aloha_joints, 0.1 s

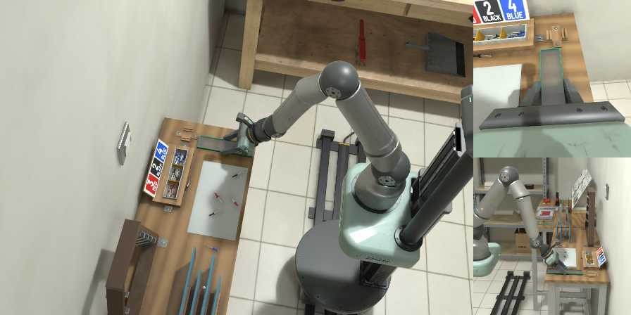R joints 10 32 -5 131 154 28 -165, 558 -95 17, 69 0 -72, 1 -100 0, 48. Torso joints 505. Camera 445 942 1659, 4 -52 -86, -98 -17 6
[0.177, 0.552, -0.090, 2.286, 2.683, 0.495, -2.888, 0.44, 0.505]

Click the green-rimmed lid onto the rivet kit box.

[0.179, 0.538, -0.088, 2.288, 2.674, 0.483, -2.881, 0.35, 0.505]
